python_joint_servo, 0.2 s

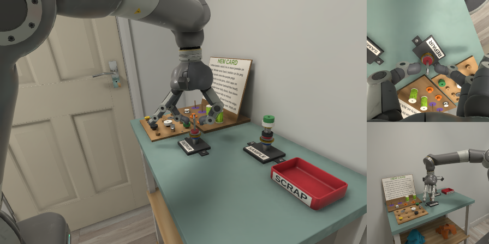R joints 45 29 81 91 -60 102 -129, 547 121 77, 0 0 -100, -71 70 1, 27, tips 0 -26 157, 30 122 159, 0 24 160, -30 125 157. Torso joints 488. Base. Camera 293 -341 300, 40 83 -38, 89 -46 -8
arm.servo_j([0.779, 0.511, 1.415, 1.595, -1.053, 1.776, -2.245])
arm.gripper.move(0.027)
arm.move_thumb(0.000, -0.026, 0.157)
arm.move_index(0.030, 0.122, 0.159)
arm.move_middle(0.000, 0.024, 0.160)
arm.move_ring(-0.030, 0.125, 0.157)
torso.move(0.488)
base.move(0.000, 0.000, 0.000)

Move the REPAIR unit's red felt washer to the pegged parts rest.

arm.servo_j([0.787, 0.530, 1.417, 1.649, -1.048, 1.707, -2.190])
arm.move_thumb(0.000, -0.027, 0.158)
arm.move_index(0.030, 0.126, 0.156)
torso.move(0.489)
